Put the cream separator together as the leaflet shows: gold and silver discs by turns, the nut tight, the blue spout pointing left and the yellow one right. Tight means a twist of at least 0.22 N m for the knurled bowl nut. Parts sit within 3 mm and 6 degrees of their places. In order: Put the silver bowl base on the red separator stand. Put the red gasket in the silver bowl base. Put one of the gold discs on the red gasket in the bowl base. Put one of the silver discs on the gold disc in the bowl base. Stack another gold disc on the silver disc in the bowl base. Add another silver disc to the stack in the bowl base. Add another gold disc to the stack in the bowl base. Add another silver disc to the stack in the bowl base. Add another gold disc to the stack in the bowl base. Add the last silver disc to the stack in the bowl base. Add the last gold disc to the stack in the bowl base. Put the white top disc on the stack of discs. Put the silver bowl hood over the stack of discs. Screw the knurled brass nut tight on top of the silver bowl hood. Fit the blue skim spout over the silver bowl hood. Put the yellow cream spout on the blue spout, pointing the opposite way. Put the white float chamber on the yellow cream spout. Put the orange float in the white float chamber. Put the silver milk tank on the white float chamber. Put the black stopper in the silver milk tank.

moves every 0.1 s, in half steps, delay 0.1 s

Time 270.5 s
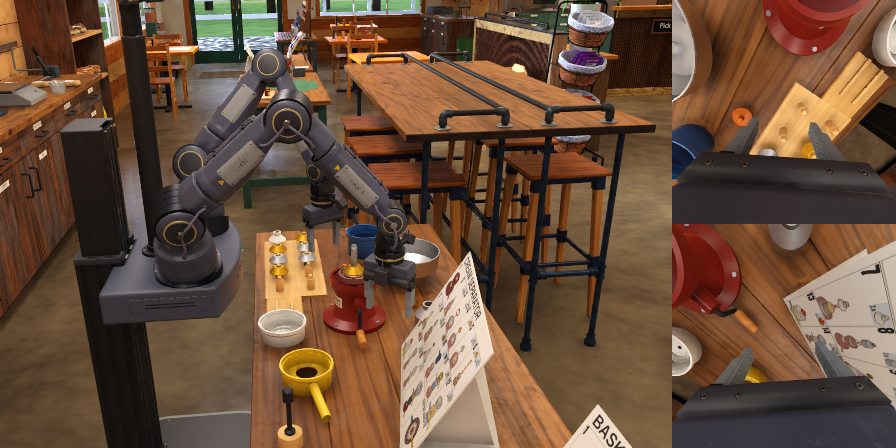C521 R529678571500600500586500449089e475562566 L488679668500600500417500444072e454554694

L450538620500496500500
L455536607502494499500
L465530585
L475526560
L488526532
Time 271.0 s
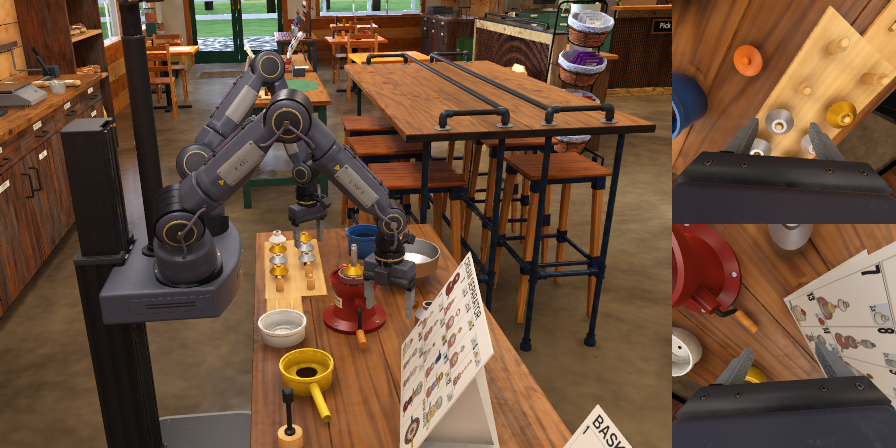C521 R528678571500600500586500449089e475562566 L476689697500600500419500441072e449557708

L494526511
L498516501
L499504498
hold
hold
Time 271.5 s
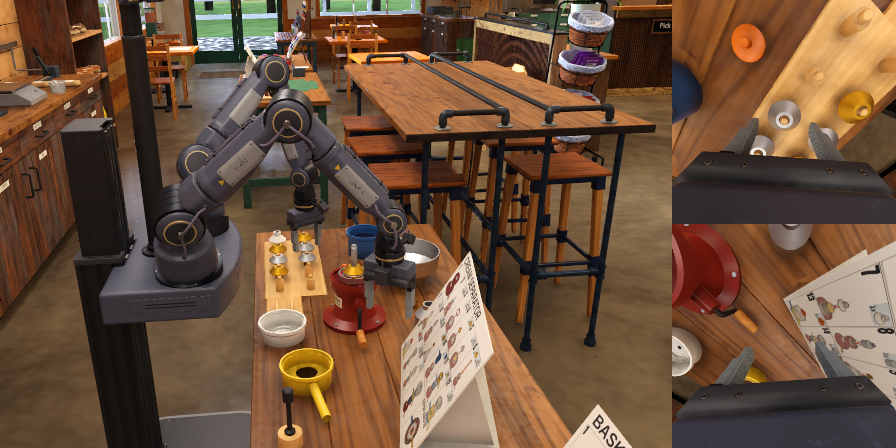C521 R529678571500600500586500449089e475562566 L475694701500600500419500441072e452561710

hold
hold
hold
L499498498
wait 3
L497508499
L497520499
L499536498
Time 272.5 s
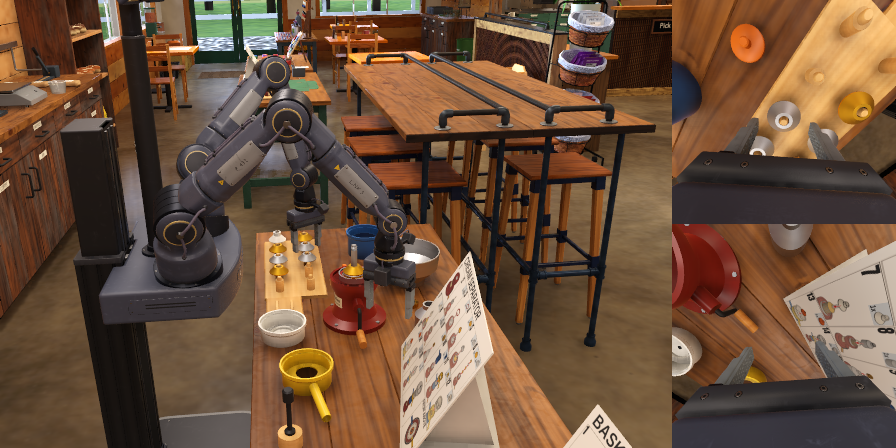C521 R528678571500600500586500449089e475562566 L475695701500600500419500441072e453561710

L499544498
L499538498
L498526501500498500481
L498512501
hold
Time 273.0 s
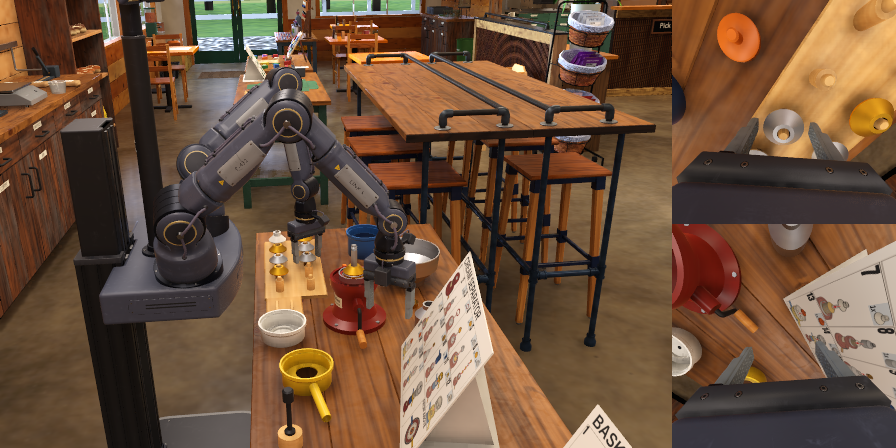C521 R529678571500600500586500449089e475562566 L475704701500600500420500440072e461568707

hold
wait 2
L499496498500500500493
L499486498500500500504
L497470499
L498448496
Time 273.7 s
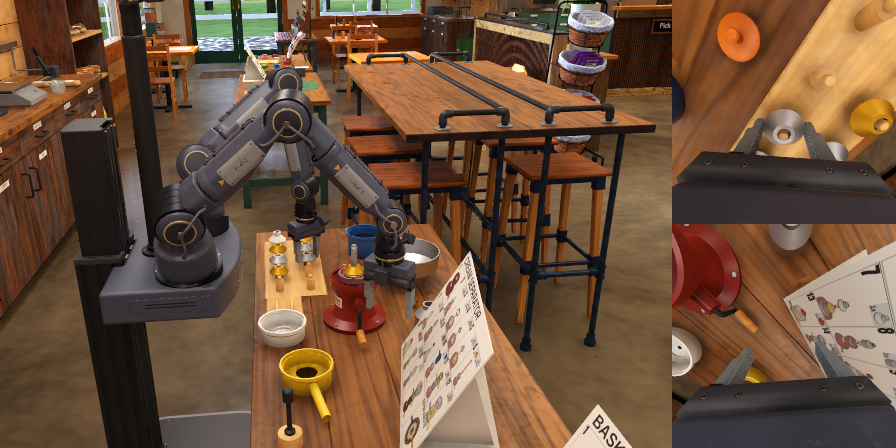C521 R529678571500600500586500449089e475562566 L475703701500600500420500440057e460568707

L502430490
L513420467
L525416440
L536420412
L544426396e487472462
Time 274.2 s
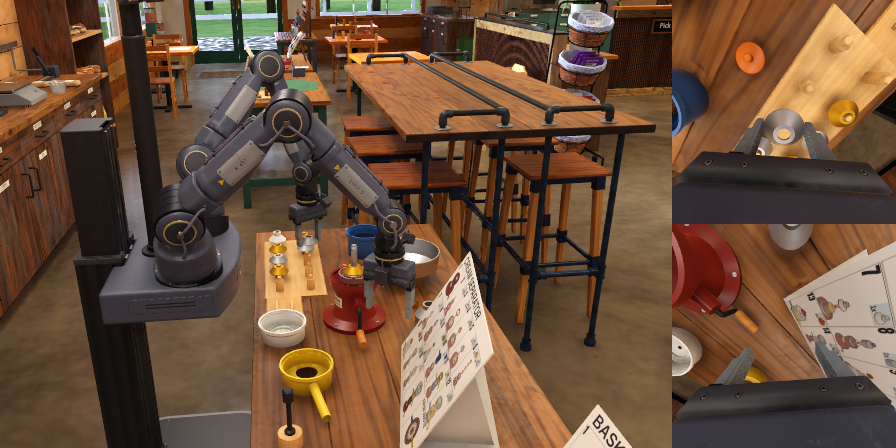C521 R528678571500600500586500449089e475562566 L478686695500600500420500440057e448556707

L545434389
L547438388
L547440383
L547442383
L547446383
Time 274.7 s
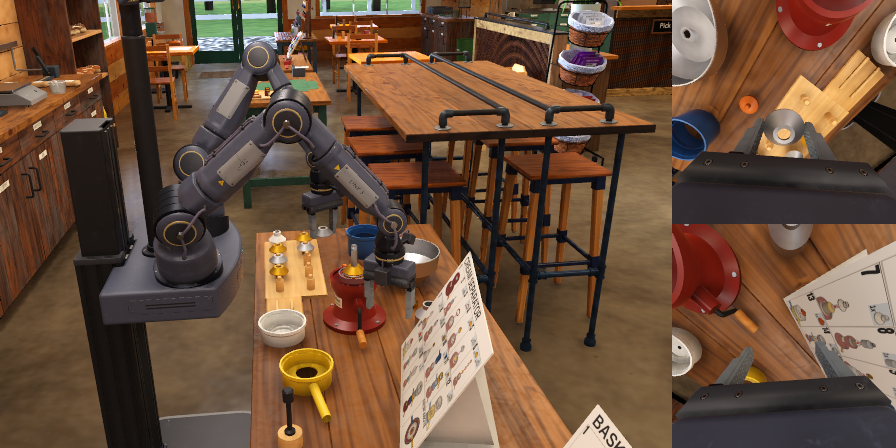C521 R529678571500600500586500449089e475562566 L490669667500600500420500440057e448550695

L547448383
L547452383
L548454381
L544460391
L538470407499500498500
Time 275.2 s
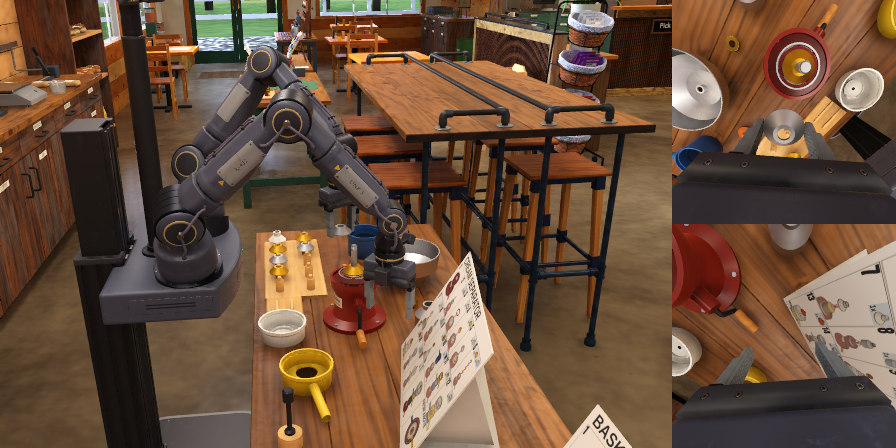C521 R529678571501600500586500449089e475562566 L503656637499600500420500440057e455553680

L528484432
L518496454
L508510479
L502518495
L498516501
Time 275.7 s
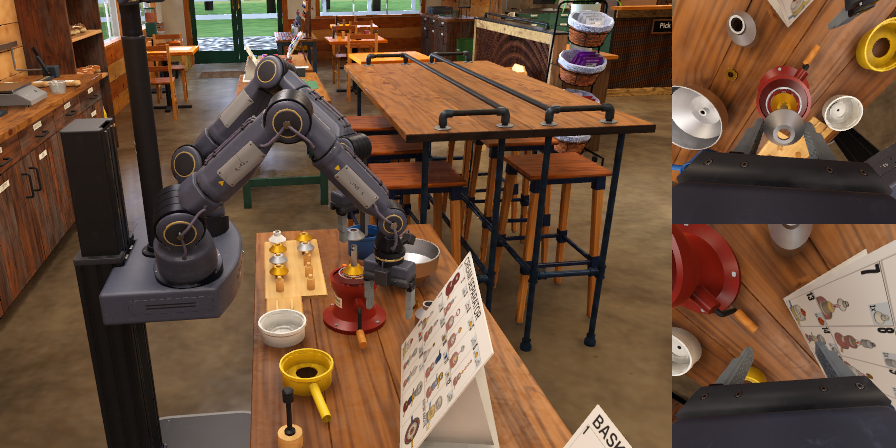C521 R529678571500600500586500449089e475562566 L510653621500600500420500440057e460557669

hold
hold
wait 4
L497498504
hold
hold
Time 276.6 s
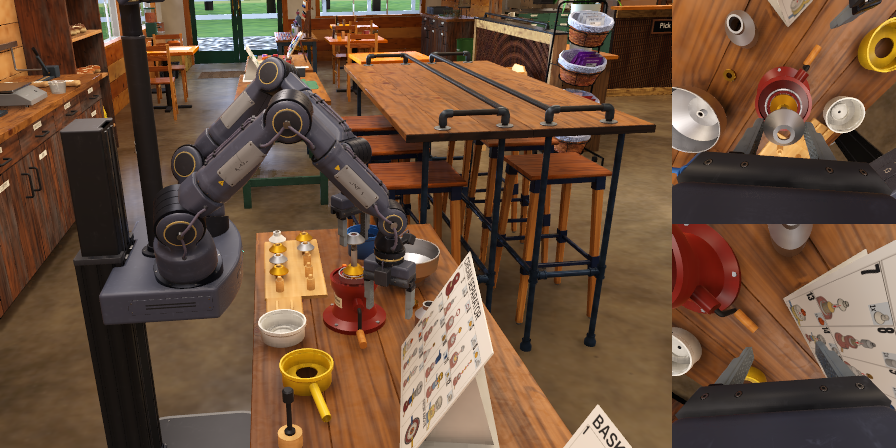C521 R529678571500600500586500449089e475562566 L510655621500600500420500440057e461558669

hold
L498512501
L498528501
L498550501
L498564501
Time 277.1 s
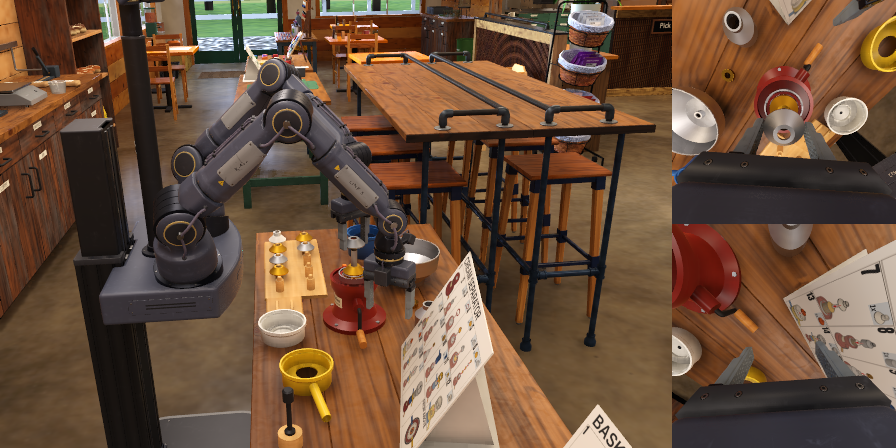C521 R529678571500600500586500449089e475562566 L510659621500600500420500440057e462559669

L498568501
L499562503
L498546501
L498532501500500500515
L498514501
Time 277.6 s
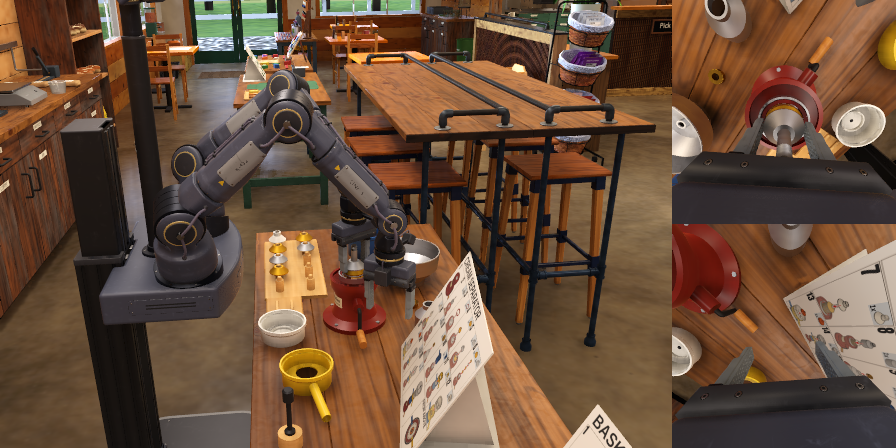C521 R529678571500600500586500449089e475562566 L510674621500600500420500440057e467566665

hold
hold
hold
hold
L496498502
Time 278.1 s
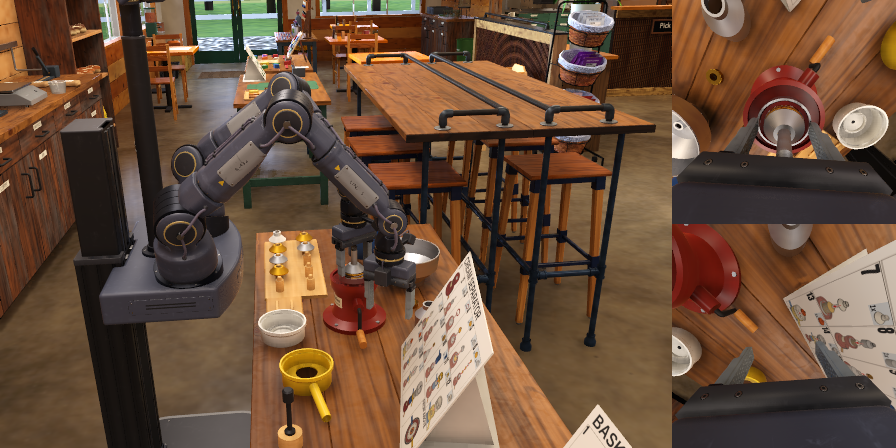C521 R529679571500600500586500449089e475562566 L510675621500600500420500440072e468567665

L490492511
L482484524
L469474543
L455472559
L437484573
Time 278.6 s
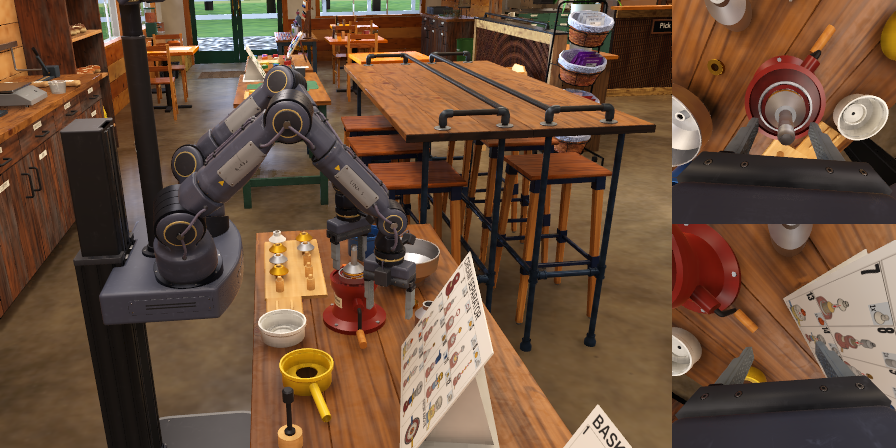C521 R529678571500600500586500449089e475562566 L505672627500600500420500440072e465563668

L422502585
L411520592500500500500
L407530594
L407538594
L405540595
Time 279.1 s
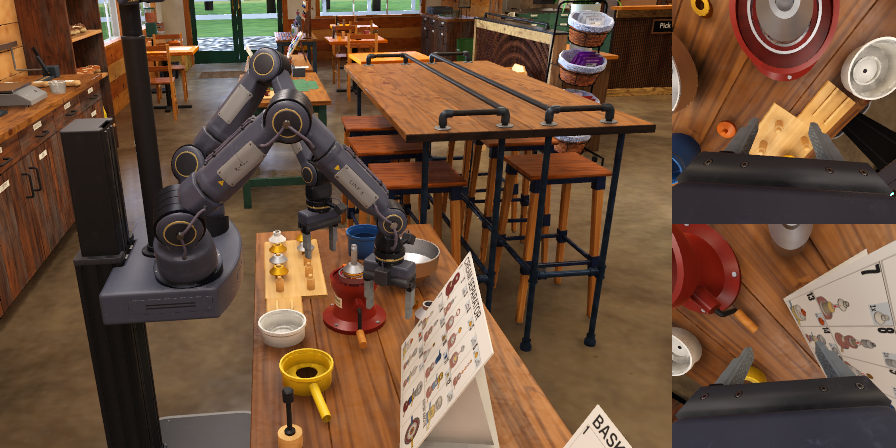C521 R528678571500600500586500449089e475562566 L485675649500600500420500440072e455553681

L404542593
L406544592
L414542584
L422538574
L437534558
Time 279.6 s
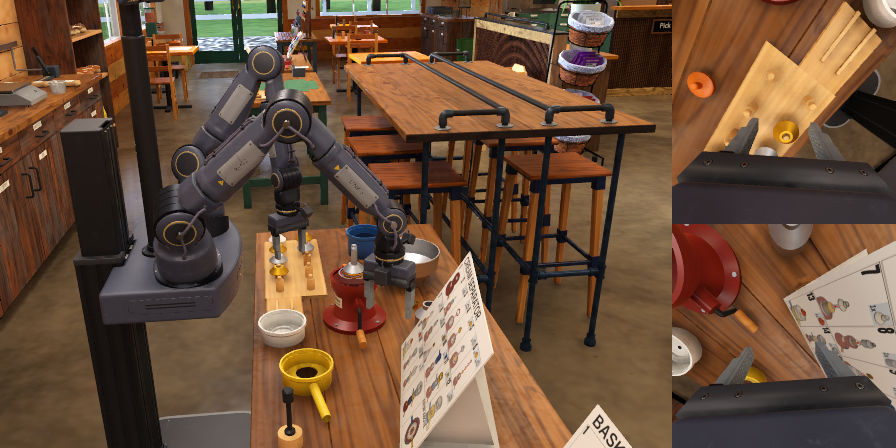C521 R528678571500600500586500449089e475562566 L462686671500600500420500440072e452551684

L457528540
L477526522
L491524509
L498514501
hold
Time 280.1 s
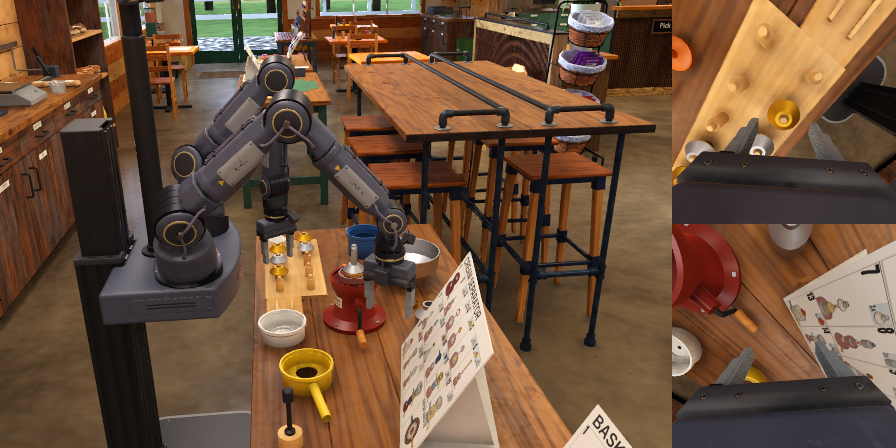C521 R529678571500600500586500449089e475562566 L454694678500600500420500440072e460557670

hold
L498500501
hold
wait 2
L497510499e512516479
L497522499e526532461
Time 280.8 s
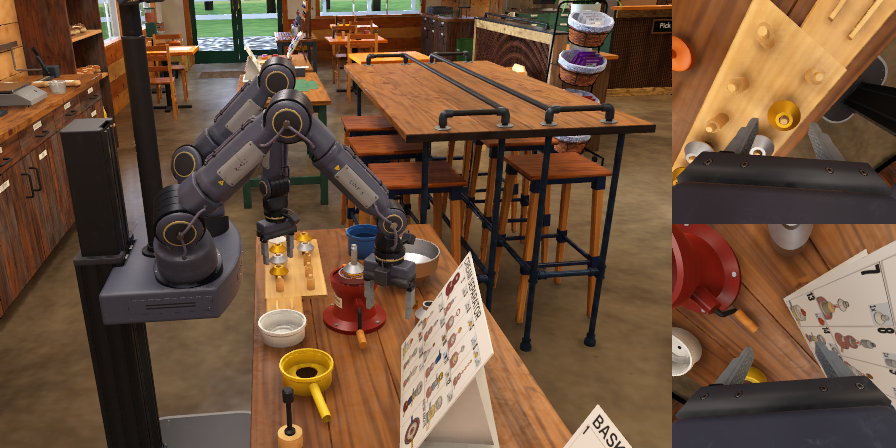C521 R529678571500600500586500449089e475562566 L455694678500600500420500440072e461558669

L498538501e540552448
L498544501e544564447
L498538501
L498526501500500500480
hold
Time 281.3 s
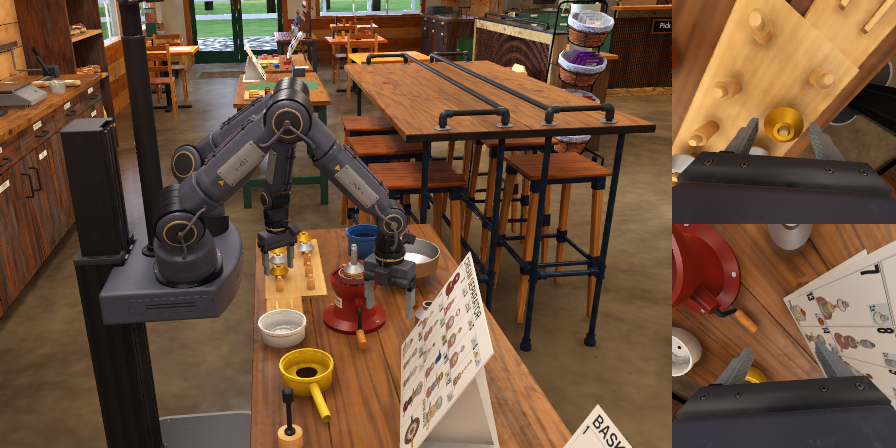C521 R529678571501600500586500449089e475562566 L455703678500600500420500440072e469570658

L498504501
hold
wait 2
L498498501499500498493
L498486501499500498504
L497472499
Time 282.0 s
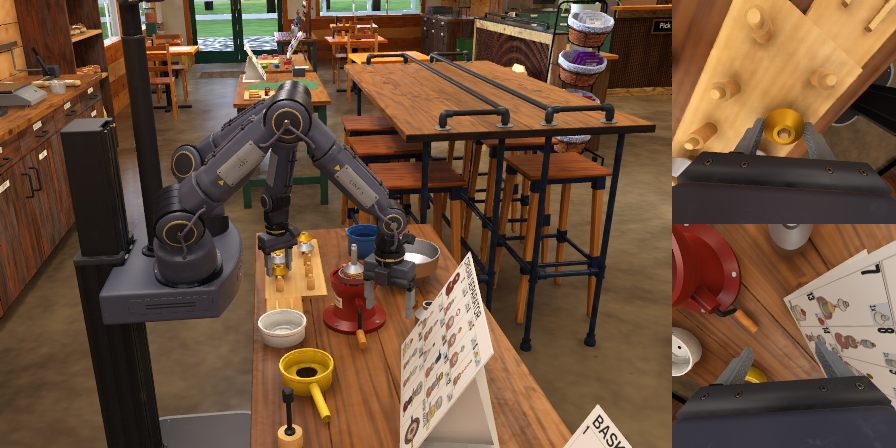C521 R529678571500600500586500449089e475562566 L455704678500600500420500440057e470572657

L499452498
L502436495
L515426480
L530424466e409424655
L553422449e420450632
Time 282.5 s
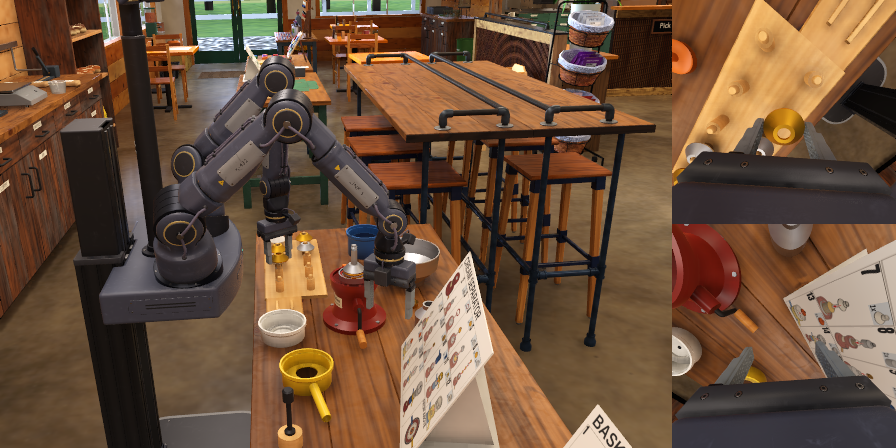C521 R528678571500600500586500449089e475562566 L456692676500600500420500440057e458555672

L565422432
L572428418
L574432413
L577438414
L579440413
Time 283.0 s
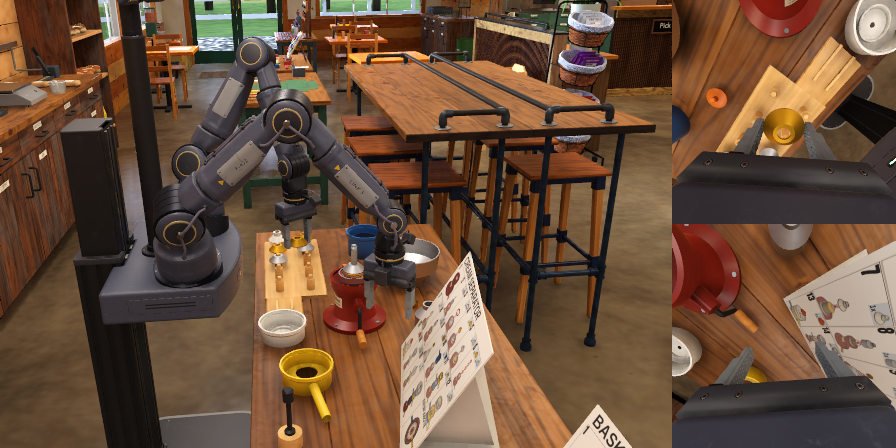C521 R529678571500600500586500449089e475562566 L473673660500600500420500440057e445547689

L582442411
L579448415500500500500
L581452414
L582454411
L572462422
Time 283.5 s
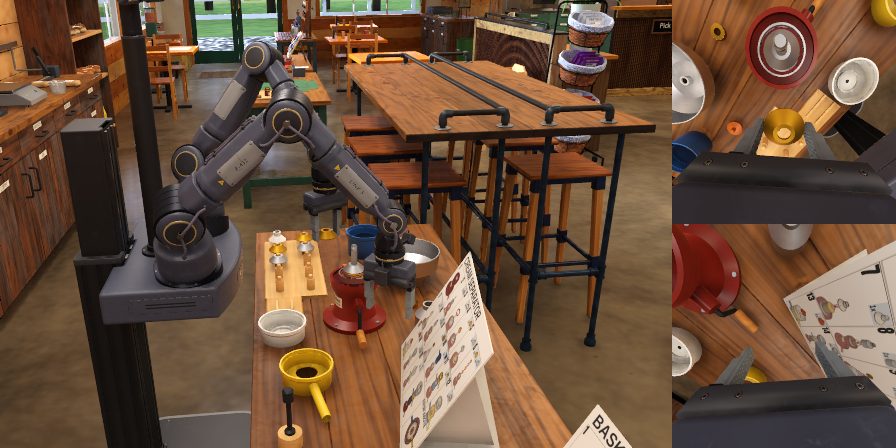C521 R529678571501600500586500449089e475562566 L494658637500600500420500440057e451550681

L562470434
L547484449
L532496465
L517510483
L506518495
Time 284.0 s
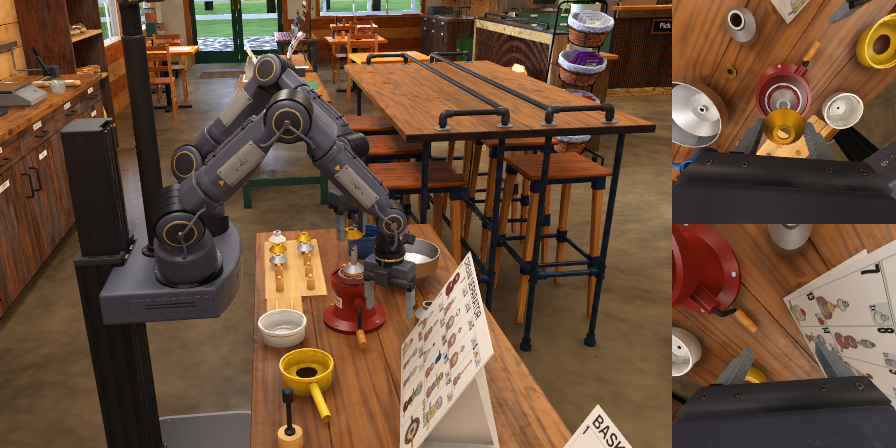C521 R529678571500600500586500449089e475562566 L509652622500600500420500440057e460556670

L499514503
L497506504
hold
hold
hold
L498512501
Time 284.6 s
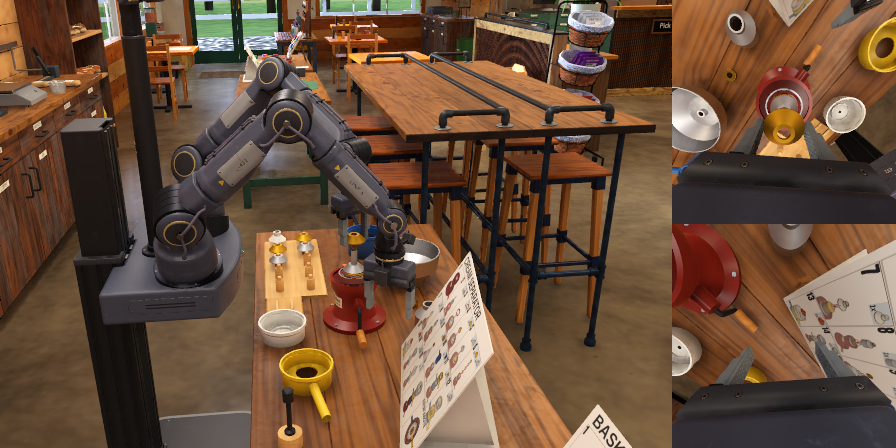C521 R529678571500600500586500449089e475562566 L510655621500600500420500440057e461558669

L498526501
L496548502
L496560502
L496568502
L498556501
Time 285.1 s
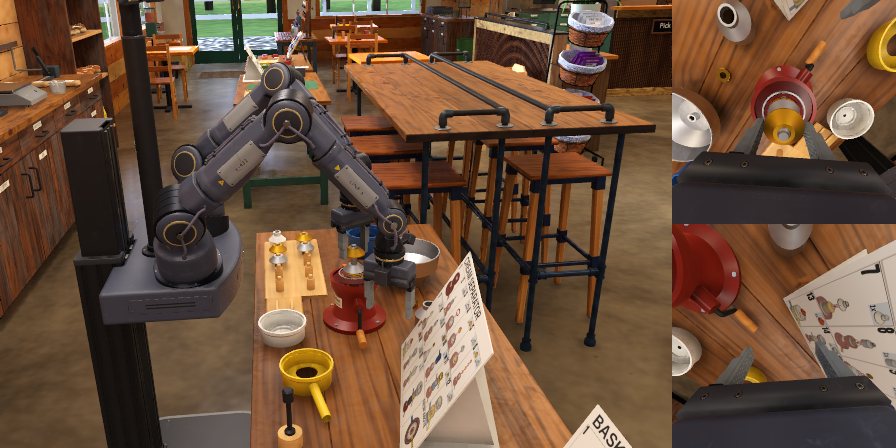C521 R529678571500600500586500449089e475562566 L510666621500600500420500440057e464561667

L498542501
L498528501500500500515
L498514501
hold
L498502501
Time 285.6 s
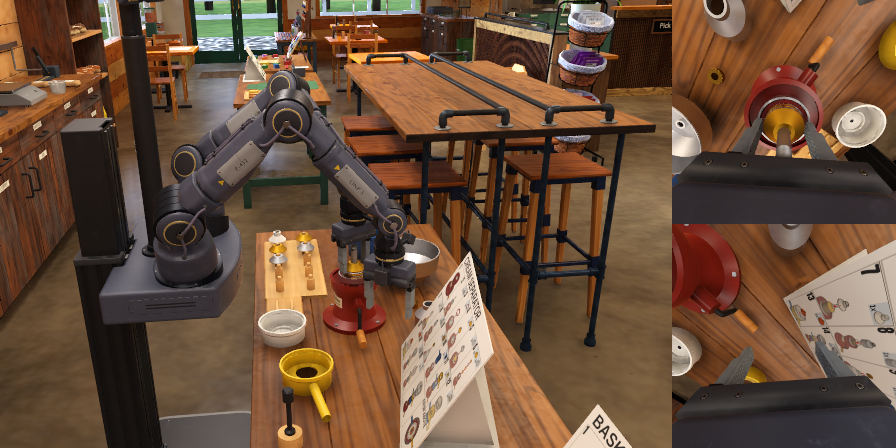C521 R528678571501600500586500449089e475562566 L510674621500600500420500440067e468566665

L497498504
L490492511
L482484524
L467474544
L453468564
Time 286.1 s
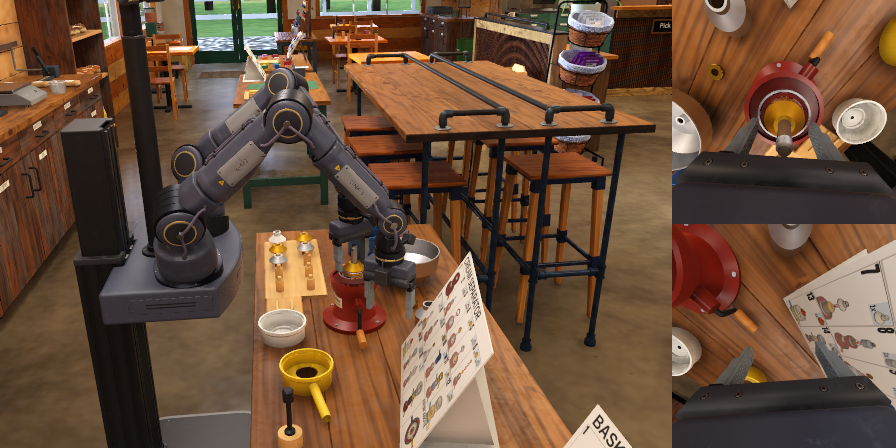C521 R529678571500600500586500449089e475562566 L507673624500600500420500440072e467564667

L437476587
L425492603
L417514611
L418526609
L420534608
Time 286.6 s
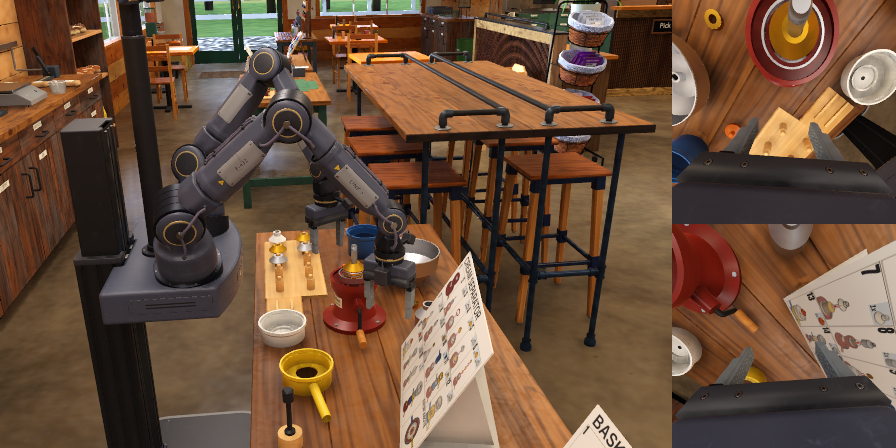C521 R528678571500600500586500449089e475562566 L490671647500600500420500440072e455553681

L420538608500500500500
L420538608
L419540610
L419540610
L420540608
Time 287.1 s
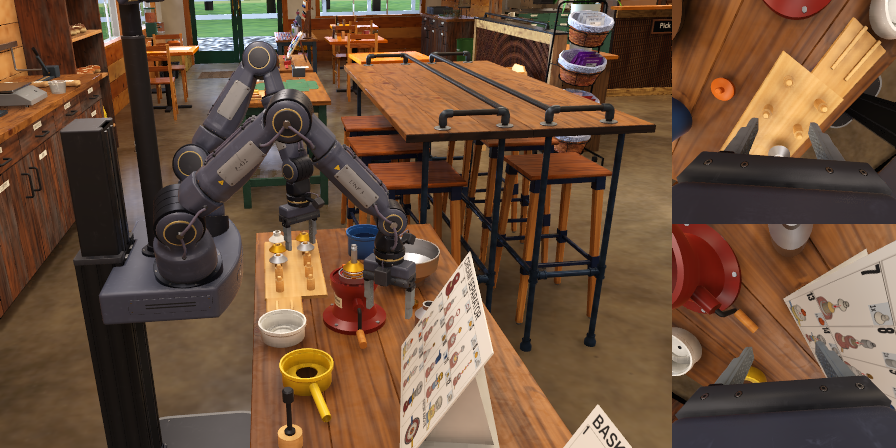C521 R528678571500600500586500449089e475562566 L470681675500600500420500440072e448550694

L427536598
L434534586
L446530569
L464524546
L481524525
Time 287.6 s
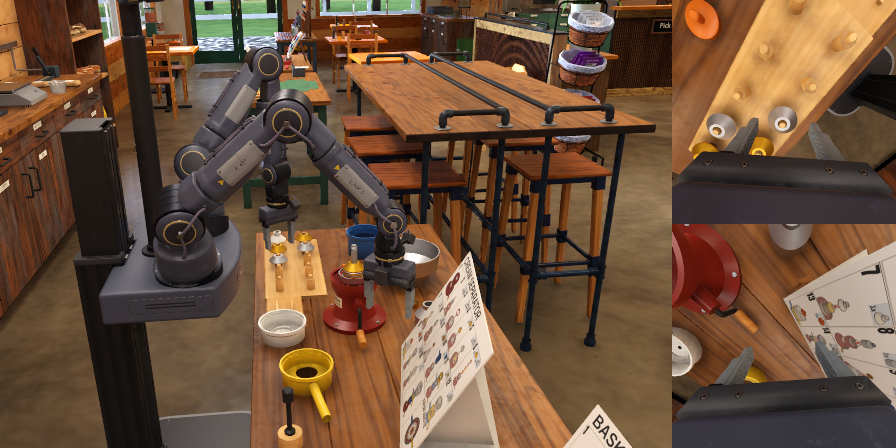C521 R528678571500600500586500449089e475562566 L454690697500600499420500440072e449553700

L493524510
L501516502
hold
hold
hold
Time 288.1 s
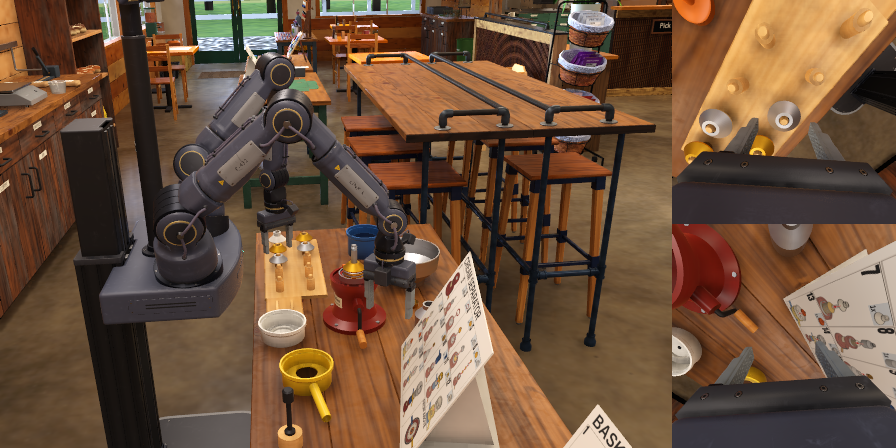C521 R529678571500600500586500449089e475562566 L452694699500600500420500440072e457557695

hold
hold
hold
L497500499
L496500497
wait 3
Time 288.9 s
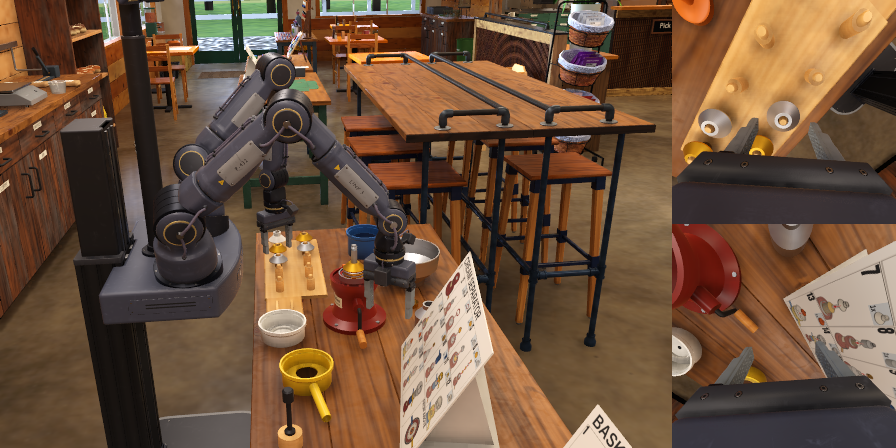C521 R529678571500600500586500449089e475562566 L452694698500600500420500440072e457557694

L499510498
L499520498
L497536499e557548456
L498544501e563562451
L498540501
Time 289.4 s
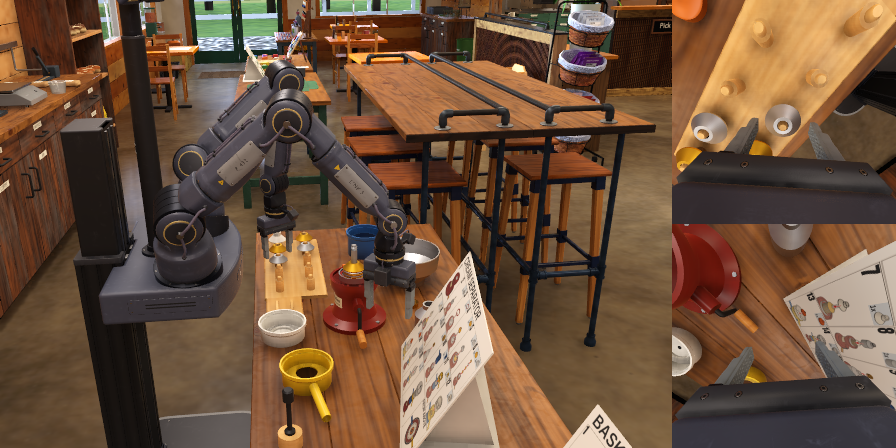C521 R528678571501600500586500449089e475562566 L452699698500600500420500440072e463562689

L498526501500500500480
hold
L498504501
hold
hold
